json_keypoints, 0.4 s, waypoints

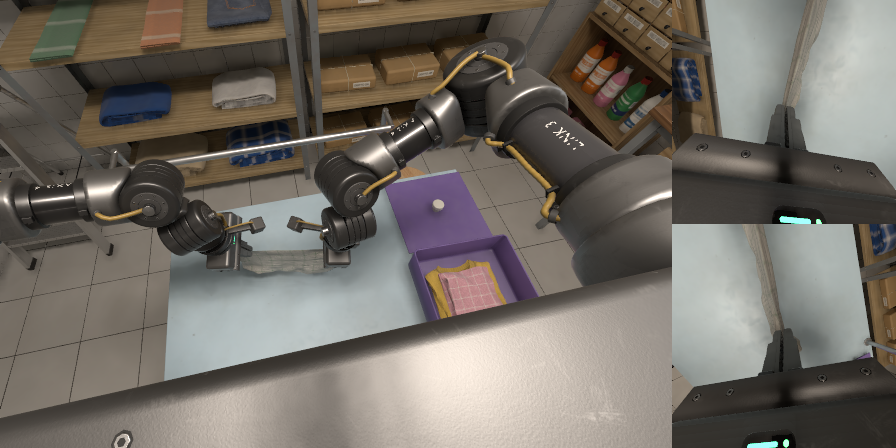R 415 -59 159, 26 13 -96, 96 -16 24, 2. L 447 125 160, 20 -21 -96, -96 17 -24, 2. Base. Head -12 60. Camera 115 -14 796, 49 -10 -87, -21 -98 0
{"right": {"points": [382.9, -74.9, 274.1, 404.0, -57.0, 156.8, 425.1, -60.7, 162.1]}, "left": {"points": [422.7, 150.1, 275.1, 436.8, 127.1, 157.7, 457.8, 123.3, 163.0]}, "base": [0.0, 0.0, 0.000], "head": [-0.209, 1.047]}

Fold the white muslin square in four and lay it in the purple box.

{"right": {"points": [383.0, -75.0, 274.1, 402.8, -56.9, 156.5, 426.5, -61.0, 162.5]}, "left": {"points": [422.8, 150.2, 275.1, 435.9, 127.4, 157.4, 458.8, 123.3, 163.2]}, "head": [-0.212, 1.046]}
